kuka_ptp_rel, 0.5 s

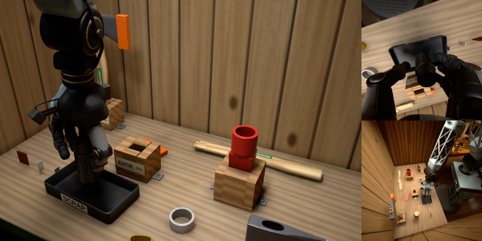R joints -17 26 12 135 -2 17 -60, 454 231 115, 0 9 -100, 1 100 9, 69, tips 0 -41 175, 30 41 177, 0 51 178, -30 42 177. Torso joints 480. Camera 174 -350 548, 60 63 -49, 72 -69 0

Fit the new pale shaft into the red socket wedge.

PTP_REL {A1 0.01, A2 -4.28, A3 -0.01, A4 -0.23, A5 2.52, A6 4.39, A7 -2.04}
GRIP(74.3)
SET_index({index_x 0.0, index_y -4.9, index_z 1.1})
SET_middle({middle_x 0.0, middle_y -4.0, middle_z 0.5})
SET_ring({ring_x 0.0, ring_y -3.3, ring_z 1.4})
